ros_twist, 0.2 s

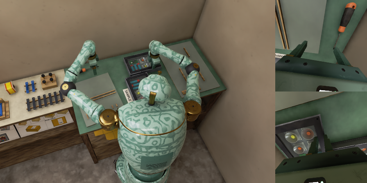R 612 -115 853, -1 -1 -100, -98 -20 1, 19. L 599 320 909, 0 0 -100, 98 21 0, 90. Base. Camera -387 210 2138, 52 -12 -85, -14 -99 5

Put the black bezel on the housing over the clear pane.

right_twist: {linear: {x: 0.002, y: 0.005, z: -0.016}, angular: {x: 0.00, y: 0.00, z: 0.00}}
right_gripper: {position: 0.009}
left_twist: {linear: {x: 0.000, y: 0.000, z: 0.000}, angular: {x: 0.00, y: 0.00, z: 0.00}}
left_gripper: {position: 0.090}
cmd_vel: {linear: {x: 0.000, y: -0.001}, angular: {z: 0.00}}
